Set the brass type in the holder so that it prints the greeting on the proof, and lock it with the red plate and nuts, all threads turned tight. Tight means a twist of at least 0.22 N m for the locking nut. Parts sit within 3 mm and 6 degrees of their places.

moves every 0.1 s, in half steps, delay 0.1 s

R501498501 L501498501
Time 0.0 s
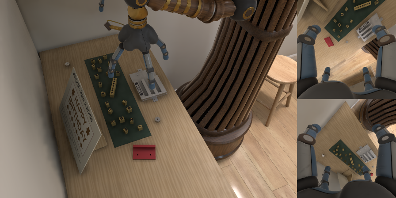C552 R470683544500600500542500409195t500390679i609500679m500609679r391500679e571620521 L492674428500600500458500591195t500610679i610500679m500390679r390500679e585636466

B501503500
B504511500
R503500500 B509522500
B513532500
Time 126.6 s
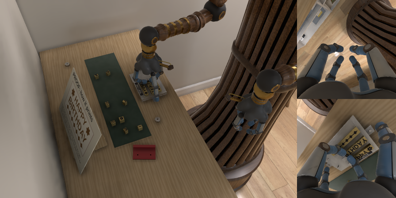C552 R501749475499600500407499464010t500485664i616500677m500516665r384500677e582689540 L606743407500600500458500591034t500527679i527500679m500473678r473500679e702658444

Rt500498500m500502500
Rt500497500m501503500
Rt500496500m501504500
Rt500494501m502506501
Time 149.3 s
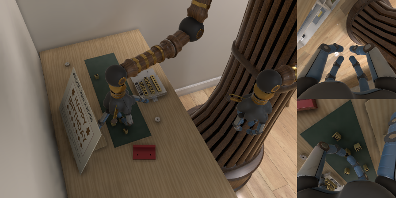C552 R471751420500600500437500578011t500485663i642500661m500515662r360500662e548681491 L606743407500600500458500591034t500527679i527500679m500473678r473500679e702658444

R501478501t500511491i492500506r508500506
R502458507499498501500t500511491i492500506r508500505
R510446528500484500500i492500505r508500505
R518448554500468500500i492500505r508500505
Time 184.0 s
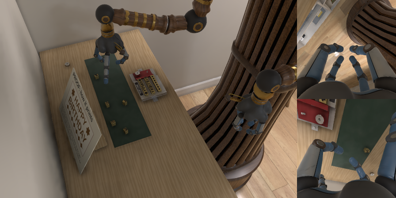C552 R449737499501600499401501512032t500474663i645500658m500526662r354500658e550686512 L605743407500600500458500591034t500527679i527500679m500473678r473500679e702658444

R391474528503506503500
R389470526
R391464525502504504500e398446467
R392458526500506503500
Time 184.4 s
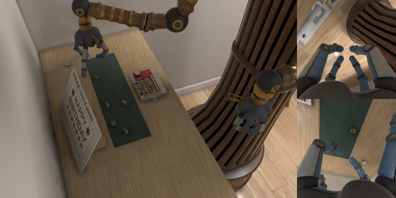C552 R428732504501600499401502515032t500474663i645500658m500526662r354500658e533679505 L605743407500600500458500591034t500527679i527500679m500473678r473500679e702658444

R394454525
R396454525502504504500
R401464523502504504500
R408478521503504503500
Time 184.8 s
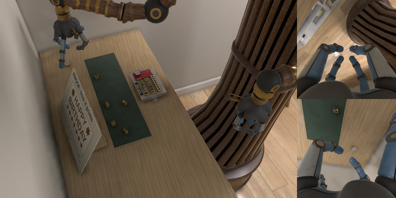C552 R404723509501600499402501518032t500474663i645500658m500526662r354500658e510665502 L605743407500600500458500591034t500527679i527500679m500473678r473500679e702657444

R437498516
R469514507
R493514502
hold
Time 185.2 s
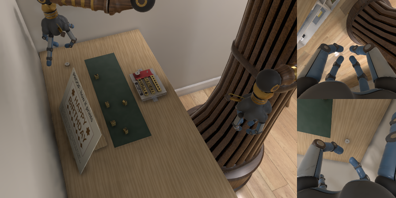C552 R392724512501600500402501519032t500474663i645500658m500526662r354500658e496653504 L605743407500600500458500591034t500527679i527500679m500473678r473500679e702657444

R503498500
hold
hold
R503506500e499508499 L500508500e499512499
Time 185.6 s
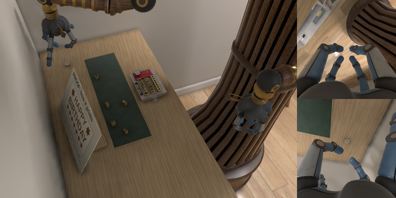C552 R392724512500600500402500519032t500474663i645500658m500526662r354500658e496653504 L605743407500600500458500591034t500527679i527500679m500473678r473500679e702657444

R503520500e499522499 L503522500e499526499
R503536500e499534499 L503538500e499540499
R501546499e497540500 L503548500e497544500
R501550499e497540503 L500552500e496546499
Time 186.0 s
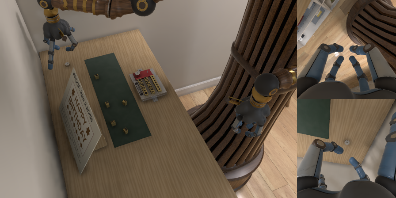C552 R392732512500600500402500519032t500474663i645500658m500526662r354500658e496660504 L605751407500600500458500591034t500527679i527500679m500473678r473500679e702664444

R503544500e499540501 L500546500e496544499
R503536500e500540500 L503538500e499542499
R503538500e499540499 L503540500e500542500
R503540500e497540500 L503542500e497544500
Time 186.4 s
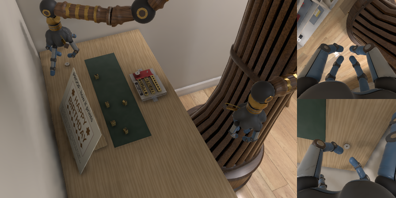C552 R392741512500600500402500519032t500474663i645500658m500526662r354500658e496667504 L605759407500600500458500591034t500527679i527500679m500473678r473500679e702671444

R503538500e497540500 L503542500e497544500
R501530501e499540499 L501534499e499542499
R503518500e499532499 L501520499e500534497
hold
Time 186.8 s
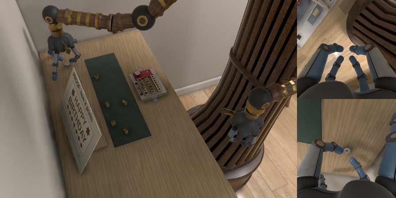C552 R392749512500600500402500519032t500474663i645500658m500526662r354500658e496676504 L605768407500600500458500591034t500527679i527500679m500473678r473500679e702681444

hold
hold
hold
hold
R499518499499502501500
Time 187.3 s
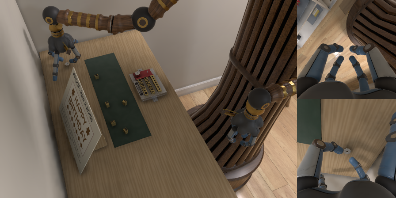C552 R392749512500600500402500519032t500474663i645500658m500526662r354500658e496678504 L605768407500600500458500591034t500527679i527500679m500473678r473500679e702682444

R499536499
R500536500
R500524500
R503512500
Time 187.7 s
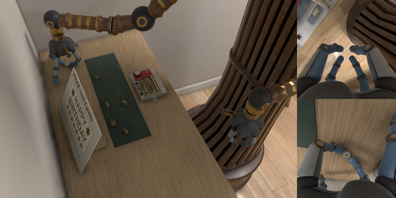C552 R392756512500600500402500520032t500474663i645500658m500526662r354500658e496678505 L605768407500600500458500591034t500527679i527500679m500473678r473500679e702682444

R503502500
hold
Rm500501501
Rt500502501m500498501
Rt500504501m500496501
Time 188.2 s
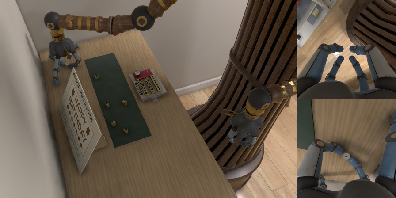C552 R392756512500600500402500520032t500474662i645500658m500526662r354500658e496678506 L605768407500600500458500591034t500527679i527500679m500473678r473500679e702682444

hold
Rt500504500m500495500
Rt500504500m500495500
Rt500504500
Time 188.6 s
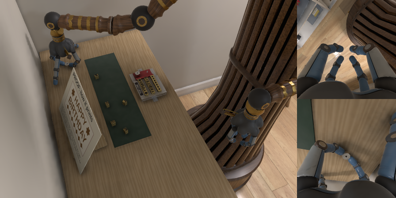C552 R391756512500600500402500520022t500479662i645500658m500521662r354500658e496678506 L605768407500600500458500591034t500527679i527500679m500473678r473500679e702682444

Rt500500499i499500501m500499499r501500501
Ri495500504m500499498r503500503
Ri493500506r504500504
Rt500501500i493500506m500498499r504500504
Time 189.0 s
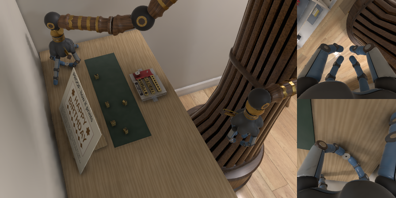C552 R391757512500600500402500520021t500479661i641500661m500521662r357500660e496678506 L605768407500600500458500591034t500527679i527500679m500473678r473500679e702682444

Ri494500505
hold
Ri498500501r502500501
Rt500502499m500496498r502500502
R504498498t500507495i497500502m500488492r505500503
